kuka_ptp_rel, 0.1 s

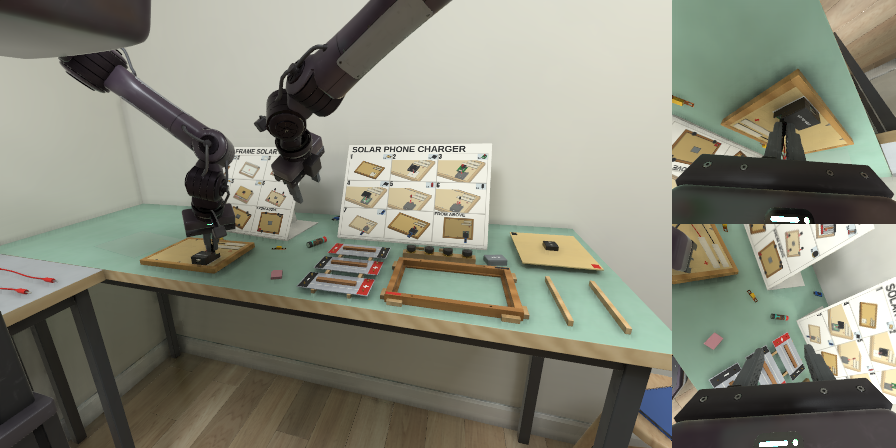R joints 65 56 -109 119 -8 -51 40, 470 -136 206, 65 15 -74, 74 -36 57, 57. L joints 63 9 -120 75 -68 -46 -148, 438 126 54, 37 38 -85, -72 70 0, 6. Torso joints 944. Base. Camera -213 -442 356, 90 31 -31, 32 -95 -4

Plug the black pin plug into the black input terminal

L: PTP_REL {A1 -0.19, A2 -0.14, A3 -0.23, A4 -0.45, A5 0.51, A6 0.06, A7 -0.33}
L: GRIP(0.0)
